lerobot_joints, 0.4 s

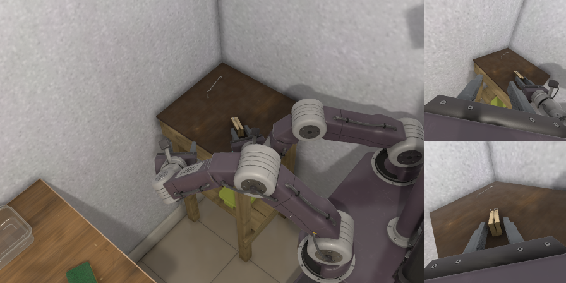R joints -38 64 92 -97 63 -25, 578 -79 784, 76 -53 -38, -58 -82 0, 39. L joints 27 32 95 72 63 61, 564 198 976, 56 -66 -50, -76 -64 0, 60. Torso joints 541. Camera -143 733 2053, 47 -43 -77, -74 -66 -8
{"right_j1.pos": -37.6, "right_j2.pos": 64.5, "right_j3.pos": 92.1, "right_j4.pos": -96.6, "right_j5.pos": 62.8, "right_j6.pos": -25.2, "right_grip.pos": 35, "left_j1.pos": 27.2, "left_j2.pos": 32.1, "left_j3.pos": 95.1, "left_j4.pos": 71.8, "left_j5.pos": 63.0, "left_j6.pos": 60.6, "left_grip.pos": 54, "t1.pos": 541.3}

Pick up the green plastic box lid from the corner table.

{"right_j1.pos": -38.6, "right_j2.pos": 63.0, "right_j3.pos": 93.6, "right_j4.pos": -95.7, "right_j5.pos": 63.1, "right_j6.pos": -25.2, "right_grip.pos": 42, "left_j1.pos": 27.2, "left_j2.pos": 32.1, "left_j3.pos": 95.1, "left_j4.pos": 71.8, "left_j5.pos": 63.0, "left_j6.pos": 60.6, "left_grip.pos": 54, "t1.pos": 541.3}
